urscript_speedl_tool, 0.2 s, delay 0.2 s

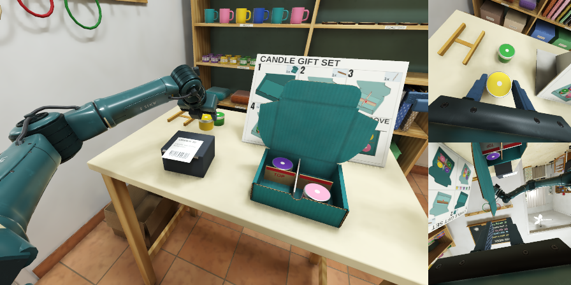R 370 129 343, -91 8 42, -42 2 -91, 30. L -28 286 624, 19 74 65, 96 0 -29, 53. Base. Head 25 32. Camera 369, 0 53 85, 100 0 0

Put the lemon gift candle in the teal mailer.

speedl(in_tool([0.000, 0.000, 0.000, 0.00, 0.00, 0.00]), a=5) # right
rq_move(186) # right
speedl(in_tool([-0.030, 0.154, -0.179, -0.06, -0.02, 0.04]), a=5) # left
rq_move(155) # left
set_base([0.000, 0.000, 0.00])
set_head([0.00, 0.00])
